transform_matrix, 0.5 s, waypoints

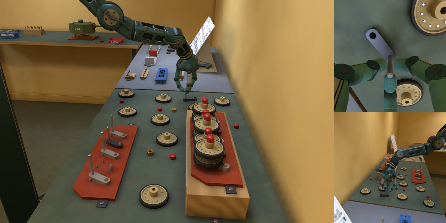R 609 -106 57, 0 0 -100, -99 -12 0, 14, tips 0 -15 153, 13 8 152, -14 8 153. Base. Camera -33 -985 500, 47 76 -46, 86 -52 2
matrix: 0.125 -0.992 -0.005 0.609 -0.992 -0.125 0.002 -0.106 -0.002 0.005 -1.000 0.057; gripper: 0.014; thumb: 0.000 -0.015 0.153; index: 0.013 0.008 0.152; middle: -0.014 0.008 0.153
base: 0.000 0.000 0.000

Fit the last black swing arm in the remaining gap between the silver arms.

matrix: 0.125 -0.992 -0.003 0.609 -0.992 -0.125 0.001 -0.106 -0.001 0.003 -1.000 0.056; gripper: 0.000; thumb: 0.000 -0.006 0.153; index: 0.007 0.004 0.152; middle: -0.009 0.005 0.153
